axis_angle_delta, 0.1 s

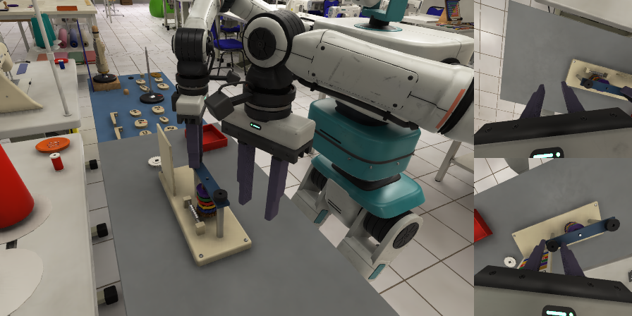R 484 -76 146, 0 0 -100, 49 87 0, 40. L 466 187 205, 0 0 -100, 39 -92 0, 44. Base. Camera 673 502 532, -39 -75 -54, -90 44 4

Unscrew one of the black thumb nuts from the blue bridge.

right position: 0.1 0.0 0.0; rotation: 0.01 0.00 -1.00 27.2
left position: 0.0 0.0 0.0
